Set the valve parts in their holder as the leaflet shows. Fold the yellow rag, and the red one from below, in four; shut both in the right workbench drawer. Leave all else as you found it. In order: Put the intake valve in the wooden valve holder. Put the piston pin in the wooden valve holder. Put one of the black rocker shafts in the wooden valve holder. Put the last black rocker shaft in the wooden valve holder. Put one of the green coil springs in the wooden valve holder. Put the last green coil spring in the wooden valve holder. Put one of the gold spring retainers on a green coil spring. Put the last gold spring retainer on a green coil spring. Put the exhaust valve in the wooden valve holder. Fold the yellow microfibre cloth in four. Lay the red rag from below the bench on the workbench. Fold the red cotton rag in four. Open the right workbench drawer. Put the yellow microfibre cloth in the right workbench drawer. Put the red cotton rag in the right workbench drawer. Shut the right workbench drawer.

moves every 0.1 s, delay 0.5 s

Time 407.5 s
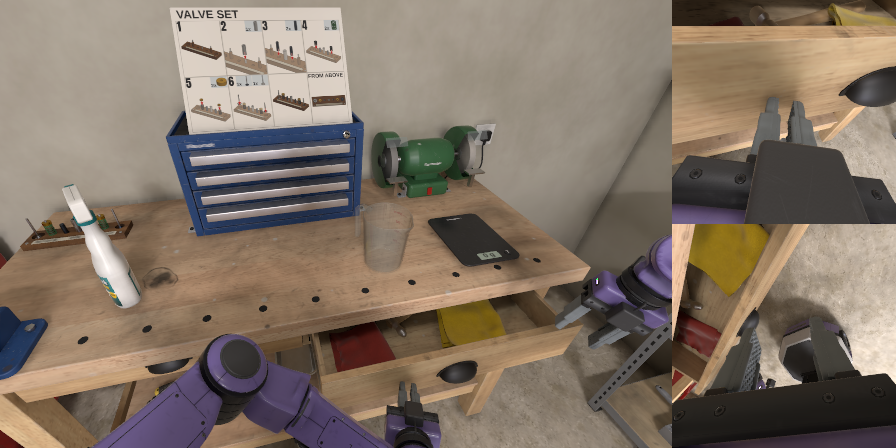C535 R612625341477596515582527449051e628577249 L538669340515535592599500484013e462603308 E510535

L492503532505499499500
L493502530504500499500
L493502528504500500500
L493502526503500499500
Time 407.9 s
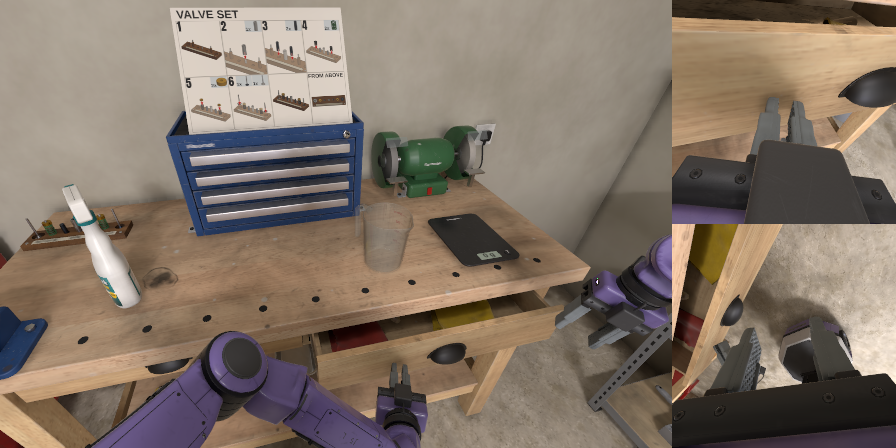C535 R612625341477596515582527449051e628577249 L535670350516527595599500484013e462603308 E510535

L494502524503500500500
L495502522502500499500
L495502519
L496502516501500499500
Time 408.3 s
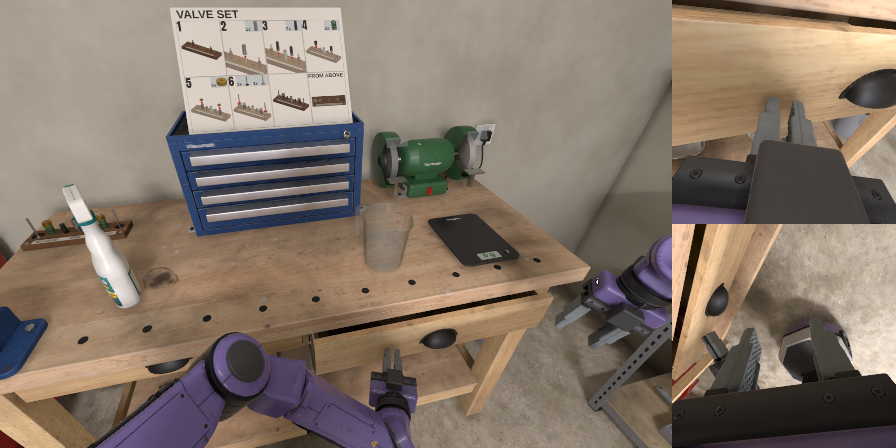C535 R612625341477596515582527449051e629577249 L533670361516519597599500484013e463603307 E510535

L497502513501500500500
L497502511501500500500
L498502508
L498501506
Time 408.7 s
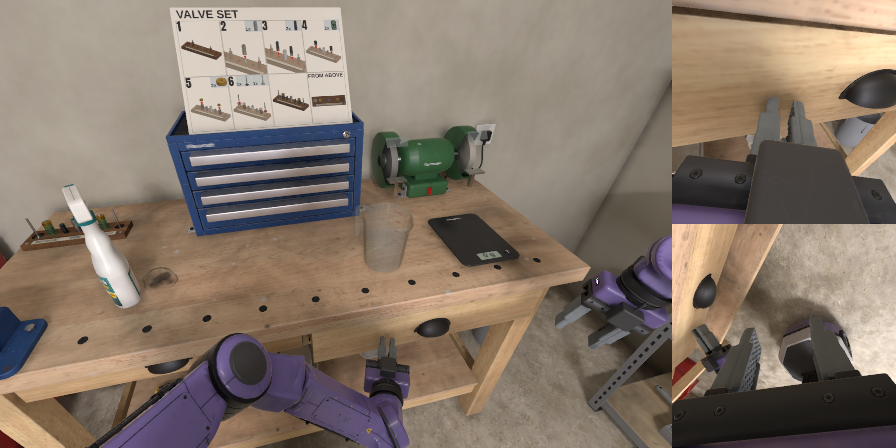C535 R612625341477596515582527449051e628577249 L531670369516515598599500484013e463603307 E510535

hold
L499501503
hold
hold
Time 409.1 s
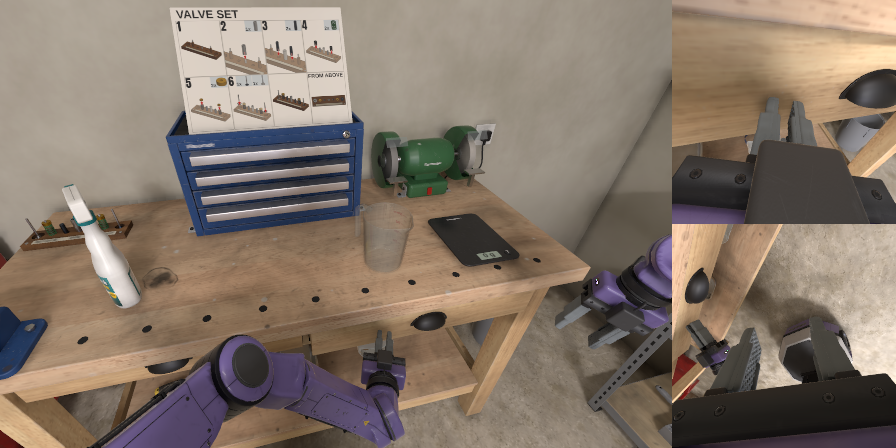C535 R612625341477596515582527449051e628577249 L530671372516514598599500484013e464603307 E510535

L499501503
L499501505
L498501508
L498501509
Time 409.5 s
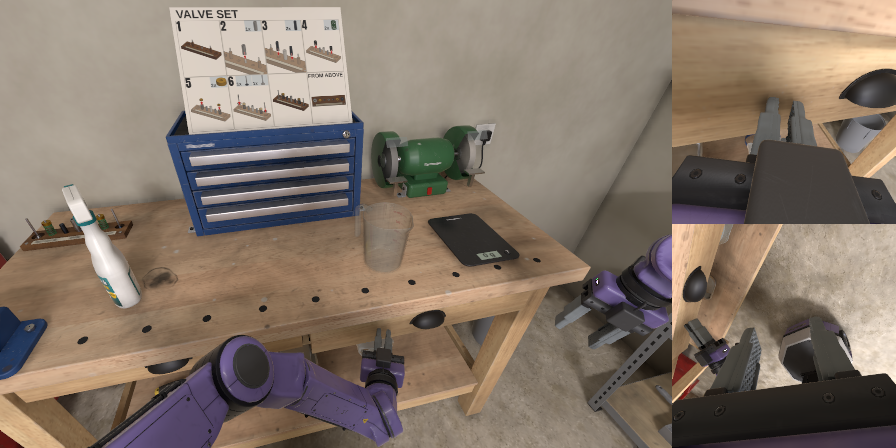C535 R612625341477596515582527449051e628577249 L530671374516514598599500484013e464603307 E510535

L498501510
L498501509
L498501508
L498500507
L498500507
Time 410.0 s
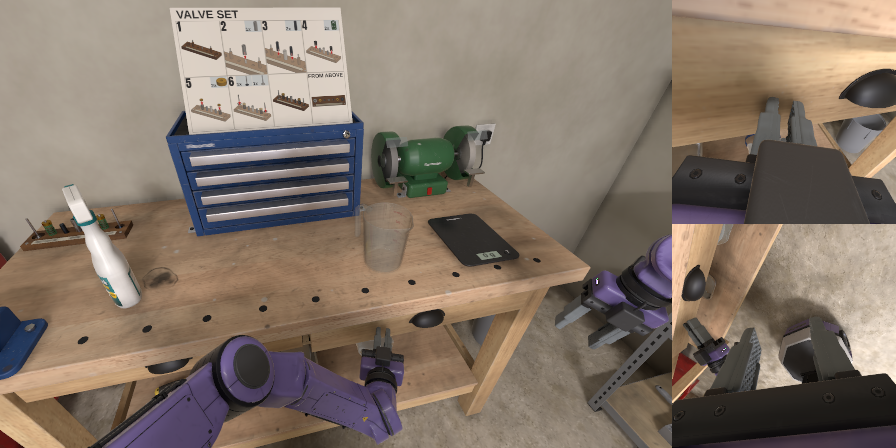C535 R612625341477596515582527449051e628577249 L530671375516514598599500484013e464603307 E510535

L498500506
L498500506
L499500505
L499500505
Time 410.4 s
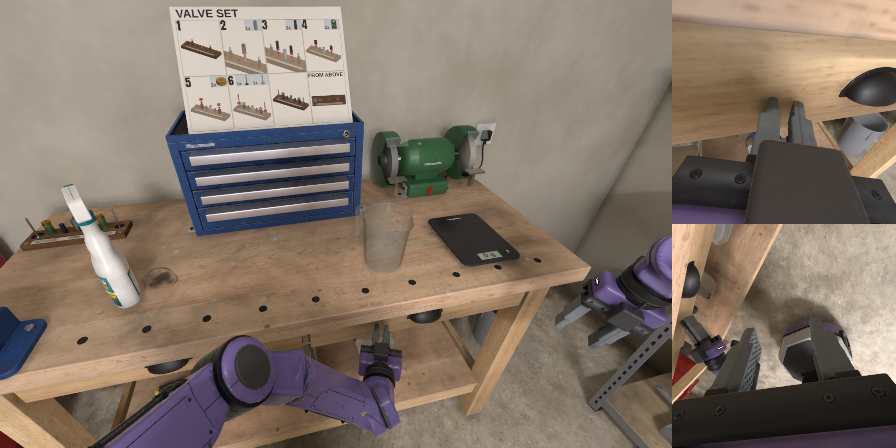C535 R612625340477596515582527449051e628577248 L529671377516514598599500484013e464603306 E510535

L499499506
L498499507
L498499509
L500501501
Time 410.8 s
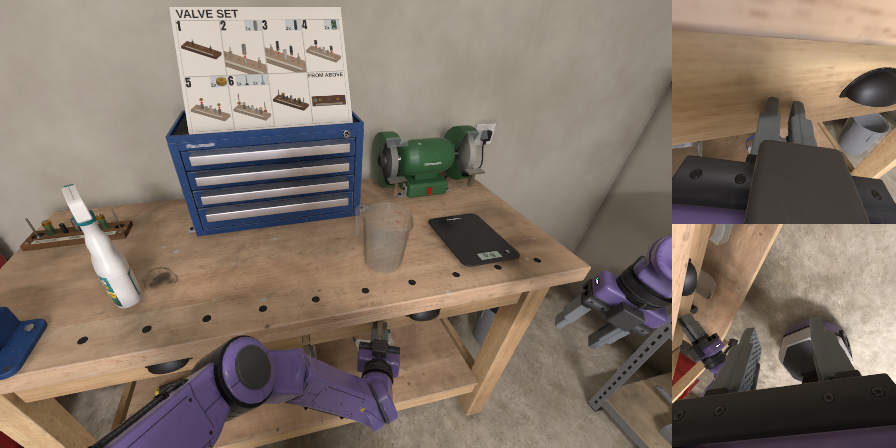C535 R612625340477596515582527449051e628577249 L528671379516514598599500484013e464603306 E510535

L500500501
hold
hold
hold
hold
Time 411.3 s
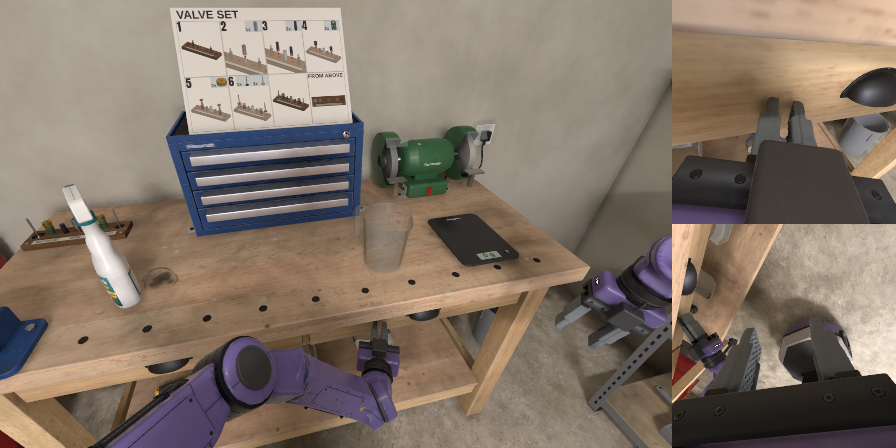C535 R612625341477596515582527449051e628577249 L528671380516514598599500484012e465603307 E510535

R500500500500500500503 L502499492500500500512
R500500500500500500511 L504497482500500500531
L503494469499500500500
R499499500500500500508 L502490458496500500512
L496484453491501501500
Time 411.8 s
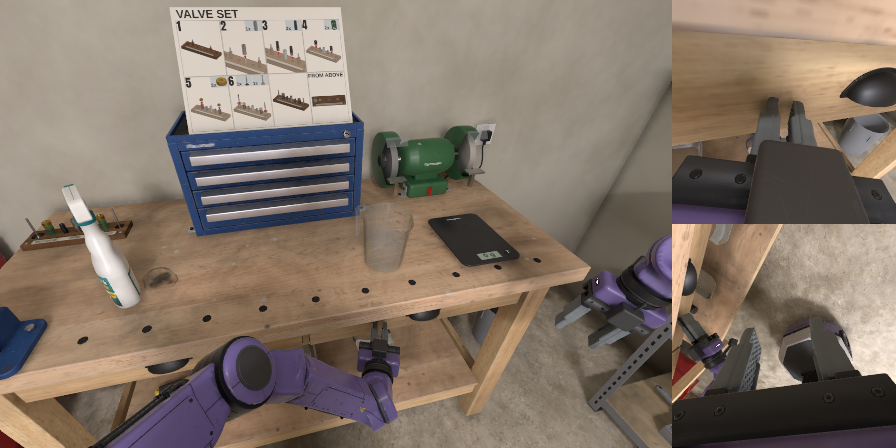C535 R612625341477596515582527449051e628577249 L528671380516514598599500484013e465603306 E510535

R500500500500500500508 L491477452486501502513
R500500500 L485473453483502503500e465467517
R500500500500500500508 L483472454482502504513
L482471454482502504500
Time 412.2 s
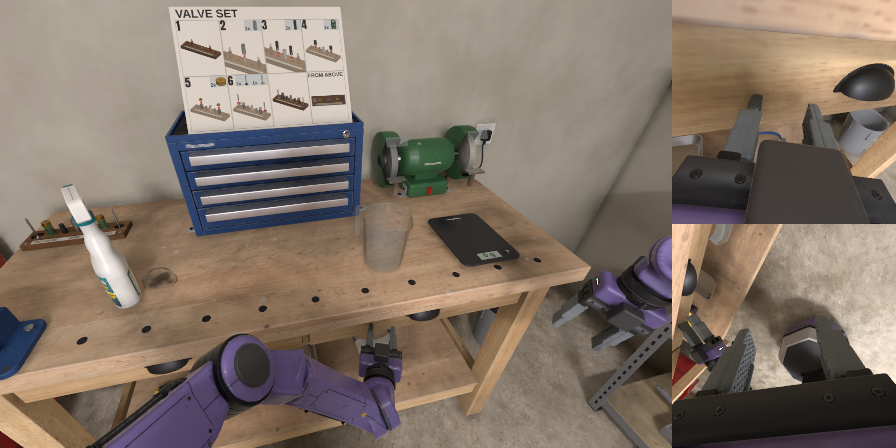C535 R612625340477596515582527449070e628577248 L529670373516515598599500484055e463601307 E510535

R499500500500500500506 L483471455482502503508
R500500500 L484474458483501503500
L486477463485501503504
L489483471489501503500
